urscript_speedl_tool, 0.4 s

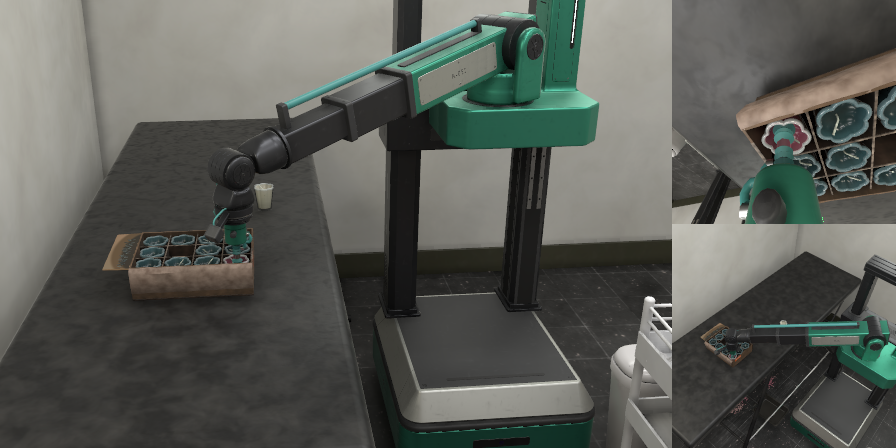R -187 621 1311, 0 100 0, -100 0 3, 40. Camera 1314, 0 38 93, 100 1 0

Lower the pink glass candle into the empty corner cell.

speedl(in_tool([0.000, 0.000, -0.043, 0.00, 0.00, 0.00]), a=5)
rq_move(0)
